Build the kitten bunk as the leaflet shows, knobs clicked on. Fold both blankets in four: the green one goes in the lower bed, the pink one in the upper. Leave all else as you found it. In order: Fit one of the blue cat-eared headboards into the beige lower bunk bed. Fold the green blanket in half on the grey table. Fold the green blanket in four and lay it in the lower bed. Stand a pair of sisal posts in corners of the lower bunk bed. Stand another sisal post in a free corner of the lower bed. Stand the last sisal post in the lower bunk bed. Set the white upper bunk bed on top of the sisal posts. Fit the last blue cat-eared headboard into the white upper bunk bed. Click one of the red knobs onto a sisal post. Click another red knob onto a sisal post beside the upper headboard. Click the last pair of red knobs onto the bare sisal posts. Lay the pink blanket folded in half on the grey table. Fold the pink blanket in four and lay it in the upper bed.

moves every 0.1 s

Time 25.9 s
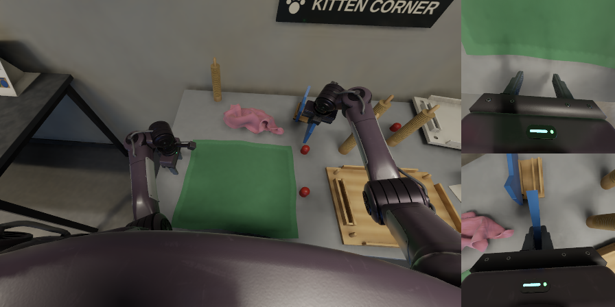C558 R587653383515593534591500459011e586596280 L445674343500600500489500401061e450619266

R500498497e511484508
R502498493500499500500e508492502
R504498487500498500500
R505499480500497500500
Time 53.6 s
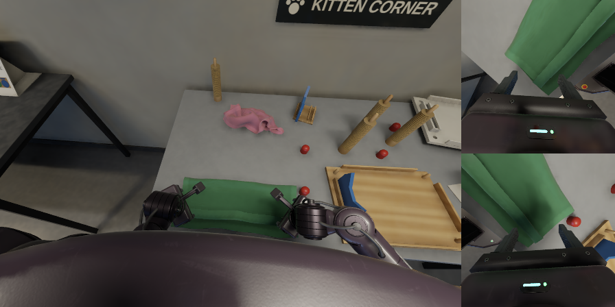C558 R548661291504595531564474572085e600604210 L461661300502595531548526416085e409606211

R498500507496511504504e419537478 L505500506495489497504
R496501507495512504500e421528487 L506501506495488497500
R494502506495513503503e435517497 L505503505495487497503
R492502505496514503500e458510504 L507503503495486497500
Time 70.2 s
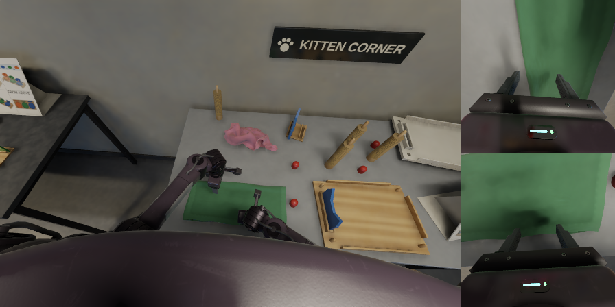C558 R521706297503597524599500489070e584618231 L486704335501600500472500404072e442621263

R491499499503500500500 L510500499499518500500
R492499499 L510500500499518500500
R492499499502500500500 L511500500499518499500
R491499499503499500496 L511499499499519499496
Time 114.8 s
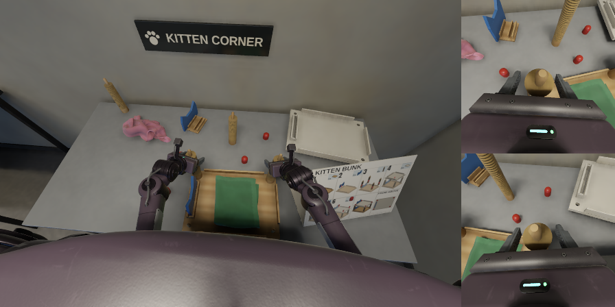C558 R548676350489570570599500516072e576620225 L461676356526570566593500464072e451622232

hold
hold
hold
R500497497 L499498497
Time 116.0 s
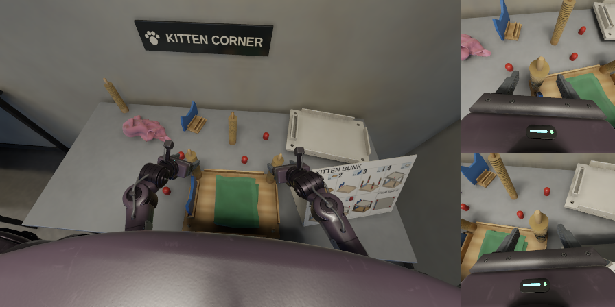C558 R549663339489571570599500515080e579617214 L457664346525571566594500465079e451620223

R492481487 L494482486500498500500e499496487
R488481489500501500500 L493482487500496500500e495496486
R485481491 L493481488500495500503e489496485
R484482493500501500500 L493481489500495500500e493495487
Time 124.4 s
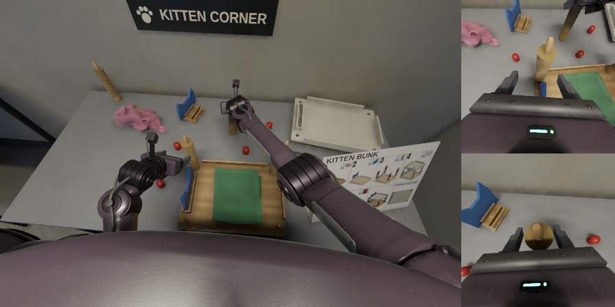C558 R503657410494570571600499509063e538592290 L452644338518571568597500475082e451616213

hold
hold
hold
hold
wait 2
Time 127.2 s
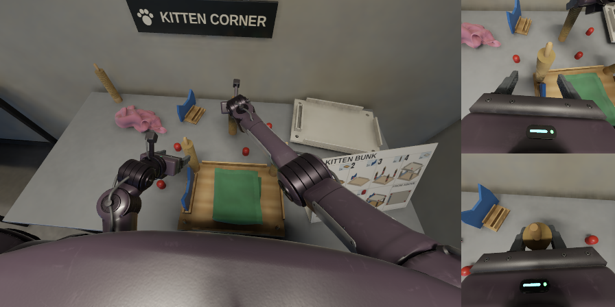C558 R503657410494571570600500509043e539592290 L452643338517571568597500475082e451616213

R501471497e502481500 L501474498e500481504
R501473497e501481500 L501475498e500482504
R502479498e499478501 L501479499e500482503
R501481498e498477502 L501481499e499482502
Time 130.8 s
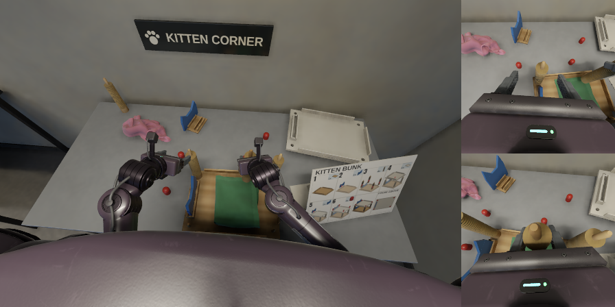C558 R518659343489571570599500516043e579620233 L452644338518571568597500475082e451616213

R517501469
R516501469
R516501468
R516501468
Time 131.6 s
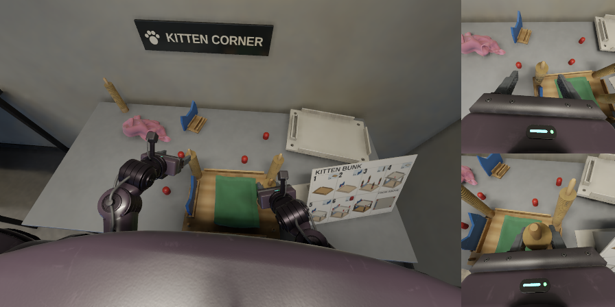C558 R533661316489571570599500516043e598607212 L452644339517571568597500475082e451617214

R515501469
R514501469
R513502470
R512502472
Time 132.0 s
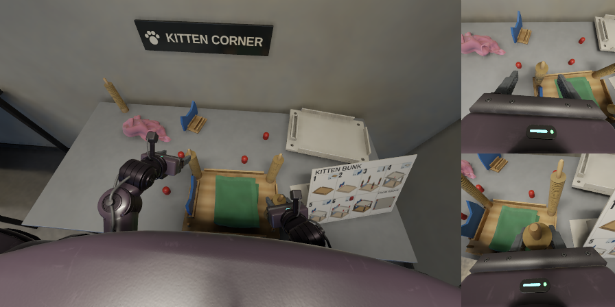C558 R539662302489571570599500516043e606597206 L452644339517571568597500475082e450617214

R510502474
R508502477
R507503480
R505505485
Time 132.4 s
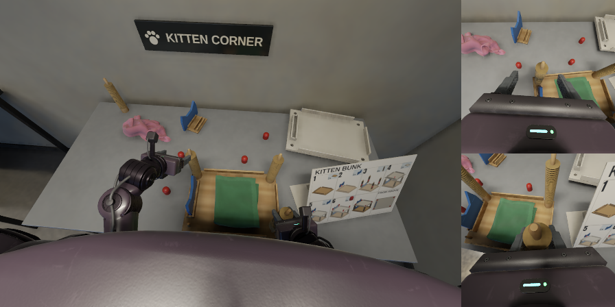C558 R543663292489571570599500516043e611589202 L452644339517571568597500475082e450617214

R502507491
R500506496
R499505498
R499502500
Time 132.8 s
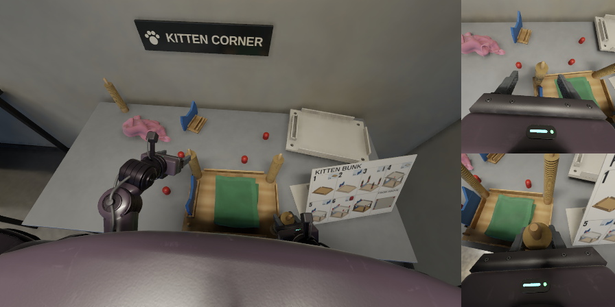C558 R544666290489571570599500516043e610589202 L452644339517571568597500475082e450617214

hold
hold
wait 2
R499499499
R498499499
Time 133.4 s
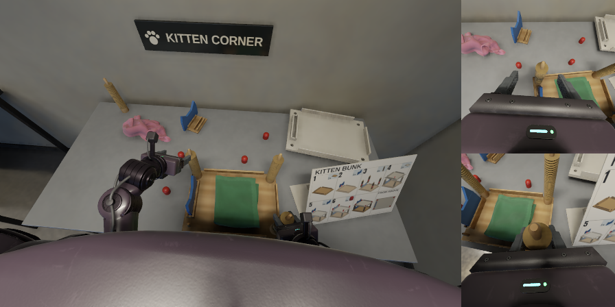C558 R544666290489571570599500516043e610589202 L452644339517571568597500475082e450617214

hold
hold
R499501500
R499502500
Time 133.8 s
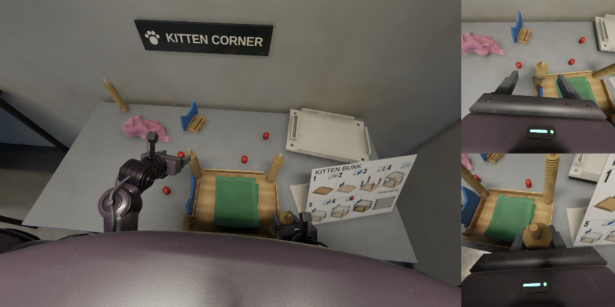C558 R544667291489571570599500516043e610590202 L452644339517571568597500475082e450617214

R499502499
R499503499
R499504499
R499504499
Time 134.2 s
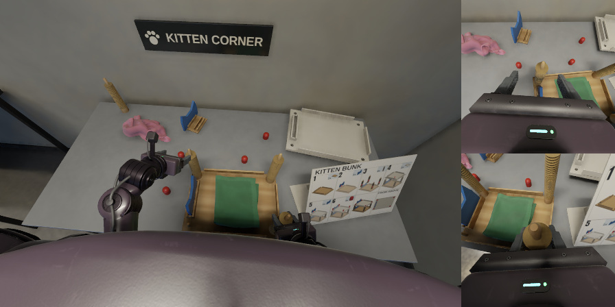C558 R544669291489571570599500516043e609590202 L452644339517571568597500475082e450617214

R499503499
R500503500500501499500
R500503500
R500502499
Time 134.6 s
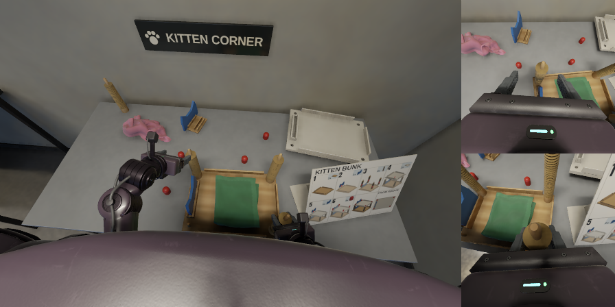C558 R544670291489571570599500515043e608592201 L452644339517571568597500475082e451617214

hold
hold
R500501499
R500502499
R500503499
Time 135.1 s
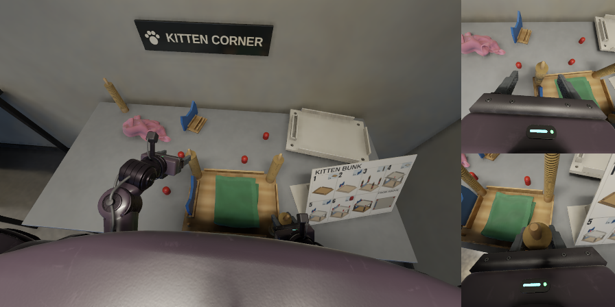C558 R544671291489571570599500515043e608592201 L452644339517571568597500475082e450617214

R500505499
R500506499
R500505500
R500505499
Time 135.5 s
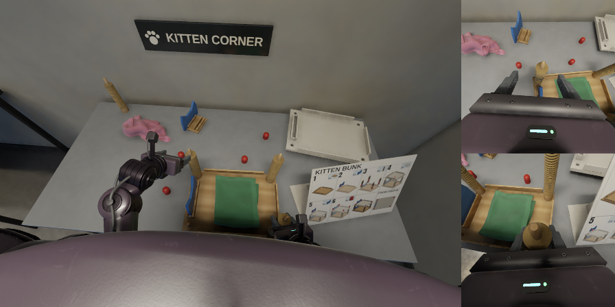C558 R544674291489571570599500515043e607593201 L452644339517571568597500475082e450617214

R500505499
R500505499
R500505499
R500506499
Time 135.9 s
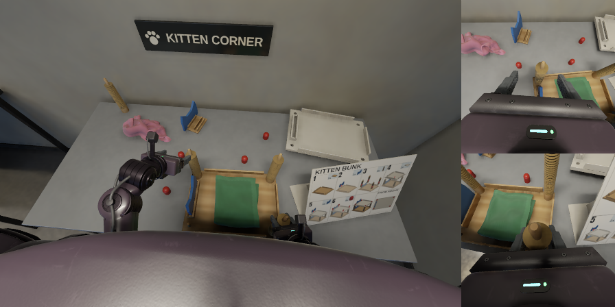C558 R544675291489571570599500515043e606594202 L452644339517571569597500475082e451617215

R500507499
hold
R500508500
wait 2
R500506499
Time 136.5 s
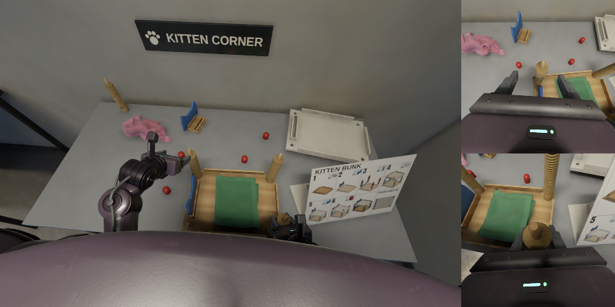C558 R544675292490570570599500515043e606594202 L452644339517571569597500475082e451617215

R500504499
R500502499
R500501499
hold
hold
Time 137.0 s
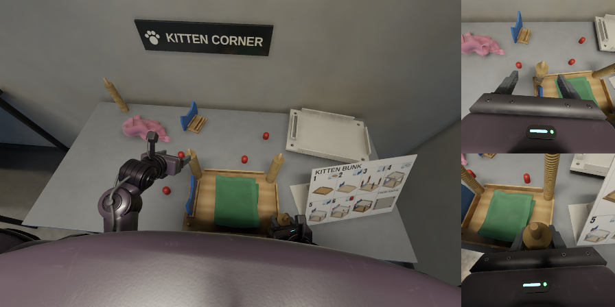C558 R544675291489571570599500515043e606594201 L452644339517571568597500475082e451617214

R499501499500500500529
hold
hold
hold
hold
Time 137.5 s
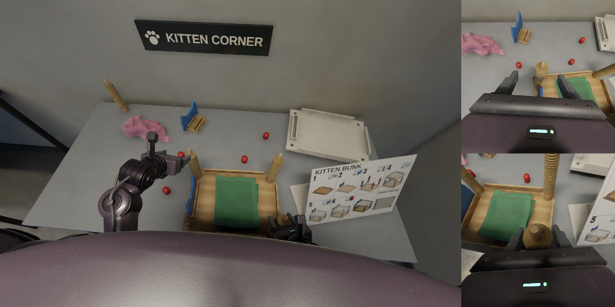C558 R544676291489571570599500515065e606594201 L452644339517571568597500475082e450617214

hold
hold
hold
hold
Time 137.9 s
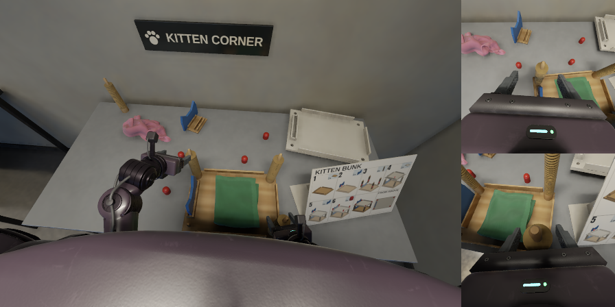C558 R543676291489571570599500515072e606594201 L452644339517571568597500475082e450617214

hold
hold
R500498497
R500495495500500499503
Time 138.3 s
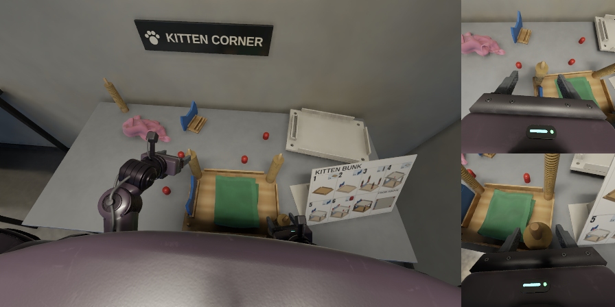C558 R544675290490571570599500515072e606594201 L452644339517571568597500475082e450617214

R501491492
R501488488500500500505e510489500
R502485485
R501482485499500500507
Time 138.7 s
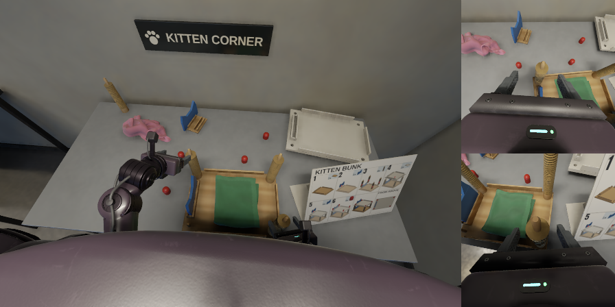C558 R544669285490571570599500515079e609589201 L452644339517571568597500475082e450617214

R500478488498500500500
R499475494496500499500
R497472500494500499500
R496471506493500499500
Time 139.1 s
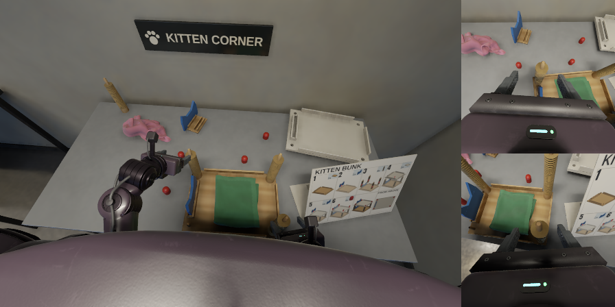C558 R544658284490576564599500515079e613584201 L452643339517571568597500475082e450617214

R495473511493500498500
R496476515493501498496
R496481519494501499500
R496485523496502500493e499511514
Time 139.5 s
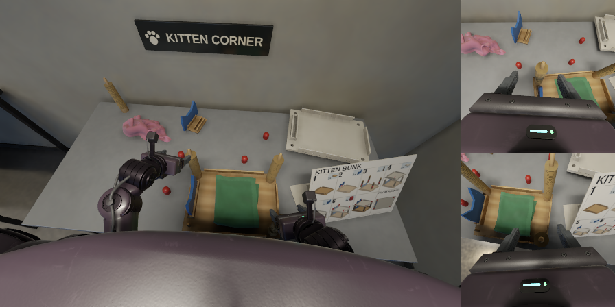C558 R542648292492582556599500514079e613587205 L452644339517571568597500475082e451617214

R497488527497503500500e489519506
R498490530497503500500e466534488
R500492529497503499497e443547480
R500494526497502499494e432548486
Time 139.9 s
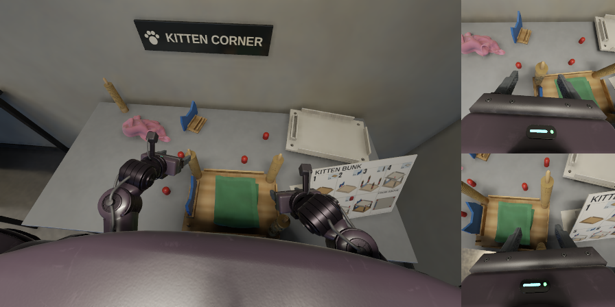C558 R542644305496585553600500509066e599601202 L452644339517571568597500475082e450616214

R498495523497501500500
R497495520498501500500
R497496514499501500500
R499497509499501500500
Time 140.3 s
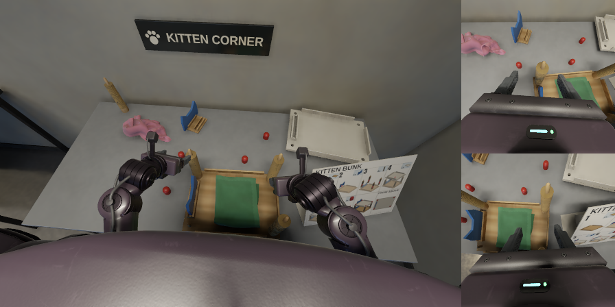C558 R542643313497587550600500507066e578614204 L452644339517571568597500475082e451617214

hold
R500499499
hold
hold
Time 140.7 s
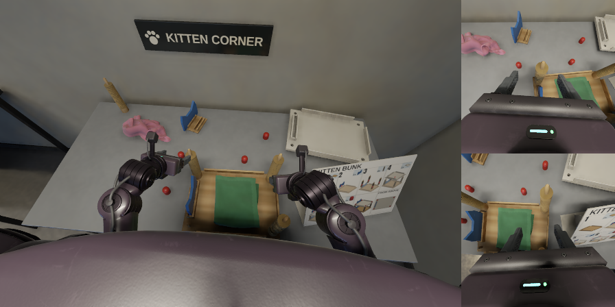C558 R542642314497587550600500506066e576615205 L452644339517571568597500475082e451617214

hold
Le491501500
Le483501499
hold
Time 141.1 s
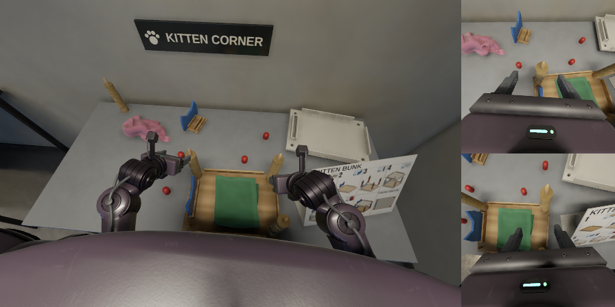C558 R542642314497587550600500506066e576615205 L452644339517571568597500475082e447617214

hold
hold
hold
B500501500
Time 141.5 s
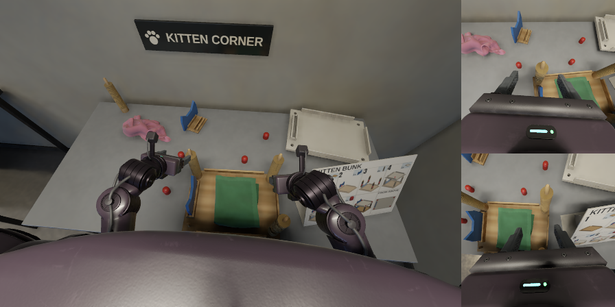C558 R542642314497587550600500506066e576615205 L452644339517571568597500475082e446617214

B501505500
B503511500
B505517500
B507523500
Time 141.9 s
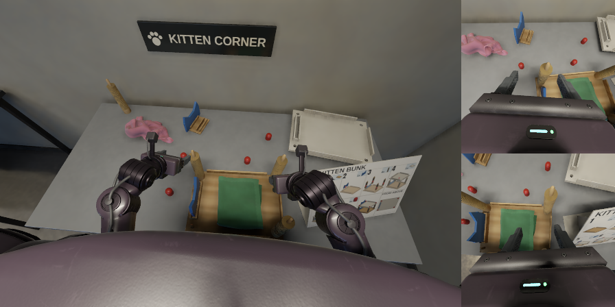C558 R542642314497587550600500507066e576615205 L451643339517571569597500475082e446617214

B509530500
B511536500
B512541501
B513545501
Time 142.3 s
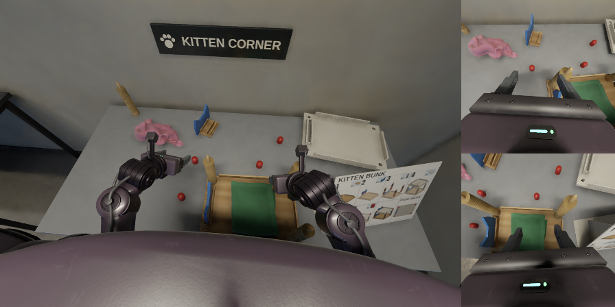C558 R542642314497587550600500507066e578615204 L452644339517571568597500475082e448617213

B514550500
B515554500
B517557500
B518560501
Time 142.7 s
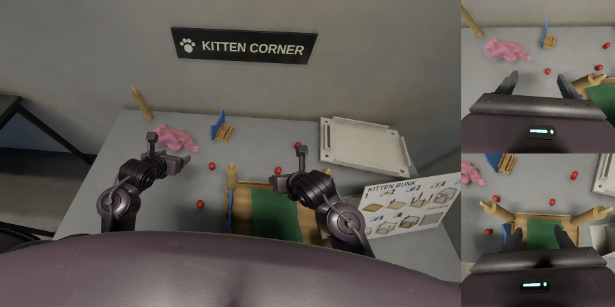C558 R542642314497587550600500507066e579615204 L452643339517571569597500475082e449617213

B518562501
B518563500
B519564500
B519564500
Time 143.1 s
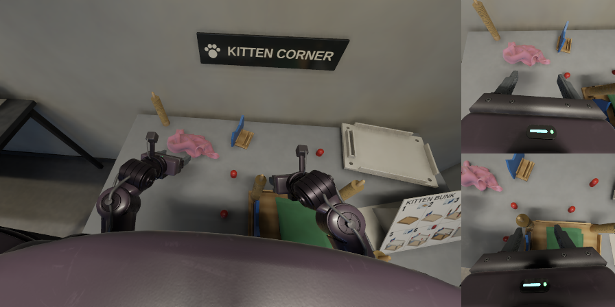C558 R542642314497587550600500506066e579615204 L452644339517571568597500475082e450617212

B518564501
B518563501
B518561500
B517558500
